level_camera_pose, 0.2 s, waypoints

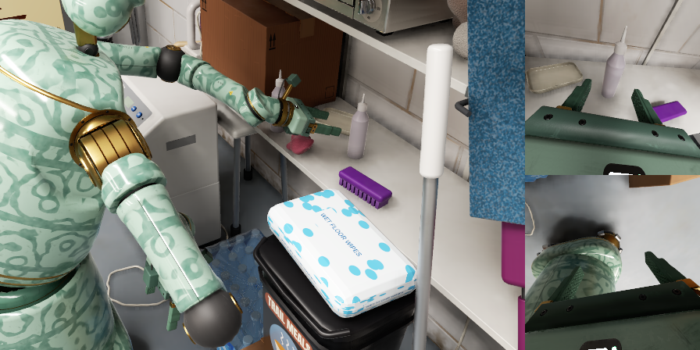R -203 947 819, -18 98 -11, 52 0 -85, 110. L 187 693 1203, 90 34 26, 27 0 -96, 73. Camera 1414, 1 58 81, 100 -2 0
R449737455482598489552500415110 L547673551590534526527500404073

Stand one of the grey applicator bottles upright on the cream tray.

L557677555591533526527500404073
